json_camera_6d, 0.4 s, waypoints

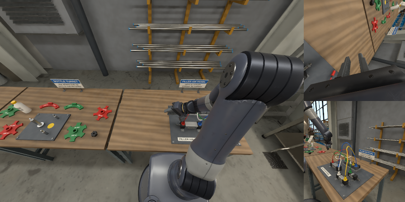R 107 77 689, -67 24 70, -69 -56 -47, 26. Base. Head 4 50. Camera 767, 0 -64 -77
{"arm": {"position": [0.107, 0.077, 0.689], "rotation": [-0.275, 0.796, -0.538, -0.686, -0.555, -0.470], "gripper": 0.026}, "base": [0.000, 0.000, 0.000], "head": [0.067, 0.871]}

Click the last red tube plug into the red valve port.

{"arm": {"position": [0.111, 0.043, 0.740], "rotation": [0.298, 0.898, -0.325, -0.753, 0.012, -0.658], "gripper": 0.026}, "base": [0.000, 0.000, 0.000], "head": [0.068, 0.871]}
